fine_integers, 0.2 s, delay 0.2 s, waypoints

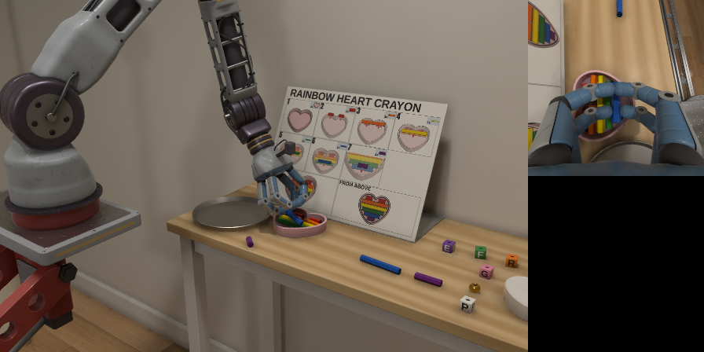R 677 -265 53, -5 -56 -83, -100 8 0, 0, tips 18 -8 130, 18 5 130, -18 12 131, -18 -13 131. Base. Camera -235 -923 535, 73 59 -33, 62 -78 -3
67691,-26535,5277,17948,-19453,5497,0,1842,-814,12996,1842,492,12982,-1842,1247,13069,-1842,-1316,13067,0,0,0

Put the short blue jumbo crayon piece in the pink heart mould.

67600,-26525,3586,18086,-19384,5546,39,1842,-667,12932,1842,279,12830,-1842,913,12873,-1842,-1015,12858,6,58,-1
